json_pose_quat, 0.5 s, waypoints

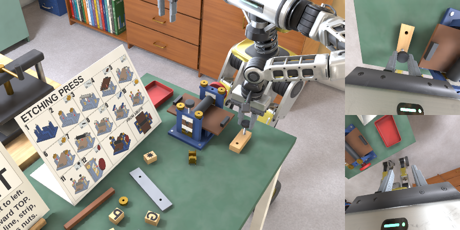R 335 -175 1122, 0 0 -100, -1 -100 0, 48. L 352 236 912, 0 0 -100, 25 -97 0, 28. Base. Camera 1111 743 1761, -48 -55 -68, -75 66 0
{"right": {"position": [0.335, -0.175, 1.122], "rotation": [0.002, -1.000, 0.004, 0.002], "gripper": 0.048}, "left": {"position": [0.352, 0.236, 0.912], "rotation": [0.000, -0.992, -0.126, -0.001], "gripper": 0.028}, "base": [0.000, 0.000, 0.000]}

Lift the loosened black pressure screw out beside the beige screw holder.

{"right": {"rotation": [0.003, -1.000, 0.004, 0.001]}, "left": {"position": [0.352, 0.236, 0.901], "rotation": [0.000, -0.992, -0.126, -0.002], "gripper": 0.000}}
